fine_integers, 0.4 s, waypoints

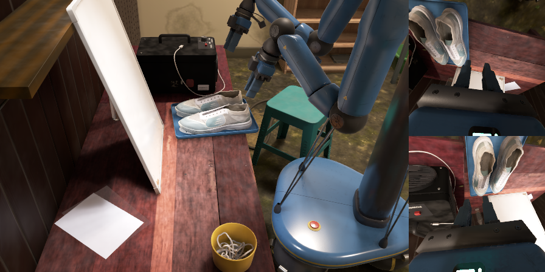R 523 -252 250, 29 38 -88, -59 79 15, 28. L 383 35 230, 34 5 -94, -32 94 -6, 28. Base. Camera 239 1090 825, 22 -77 -60, -96 -28 1
52259,-25242,24970,-8025,25868,4065,2784,38266,3458,22960,-4714,27542,-61,2836,0,0,0

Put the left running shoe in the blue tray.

done
